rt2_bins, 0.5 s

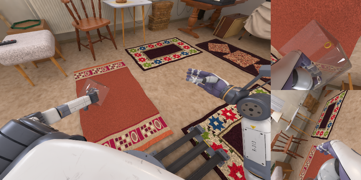R 523 -68 628, 10 99 -9, 94 -12 -31, 96, tips 15 -12 123, 21 106 124, 4 106 125, -13 107 122, -28 104 102. L 472 615 246, 27 96 -12, -49 24 84, 0, tips 14 -38 124, 21 -50 125, 5 -49 126, -13 -49 122, -26 -50 108. Head 22 50. Camera 121 29 924, 59 24 -77, 38 -93 0

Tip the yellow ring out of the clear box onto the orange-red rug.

0 128 128 128 128 128 128 0 128 128 128 128 128 128 128 128 128 128 128 128 128 128 128 118 96 110 188 104 137 255 129 128 128 128 127 128 128 128 128 128 128 127 128 128 128 128 128
